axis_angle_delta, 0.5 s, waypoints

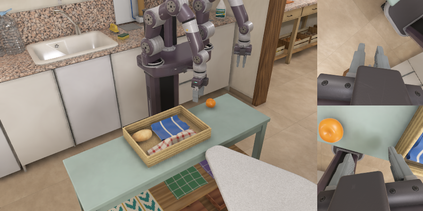R 362 -98 105, -1 -2 -100, 49 -87 1, 69. L 303 275 163, -1 0 -100, -77 -64 1, 22. Base. Camera 1290 -893 844, -72 42 -55, 53 84 -5

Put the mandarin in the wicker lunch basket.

right position: -0.3 9.0 -1.6; rotation: 0.09 -0.02 -1.00 9.4
left position: 0.0 0.0 0.0; rotation: -1.00 -0.04 0.00 0.1
base: 0.0 0.0 0.0
